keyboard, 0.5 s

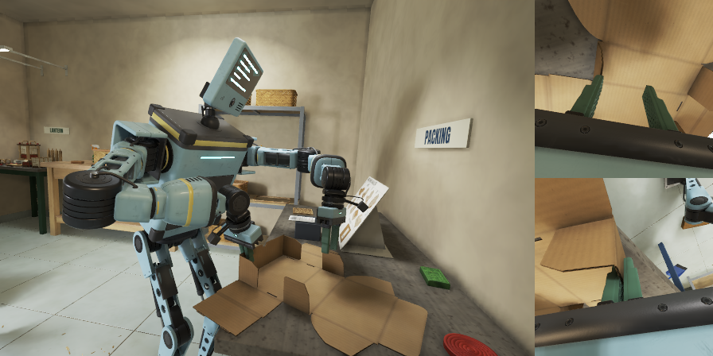R -38 338 729, 22 93 30, -80 -1 60, 3. L 203 289 731, -3 99 -14, -60 -13 -79, 55. Base. Camera 391, 1 12 99, 100 -5 0

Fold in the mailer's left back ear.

R> f1 x2 L> d25 f39 w24 i7 l2
